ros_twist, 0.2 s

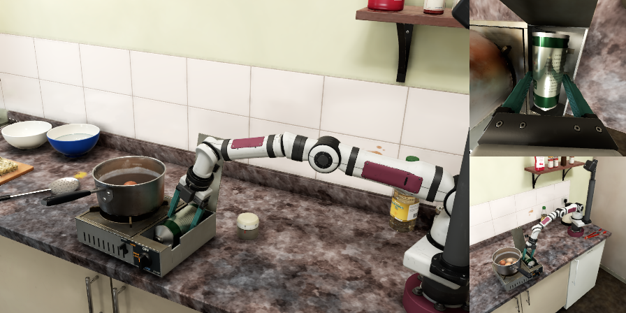R 615 264 85, 38 8 -92, -90 -19 -39, 63. Camera -309 1016 774, 64 -66 -39, -71 -70 2

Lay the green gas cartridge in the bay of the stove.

twist: {linear: {x: 0.025, y: 0.007, z: -0.002}, angular: {x: 0.02, y: -0.08, z: 0.00}}
gripper: {position: 0.053}
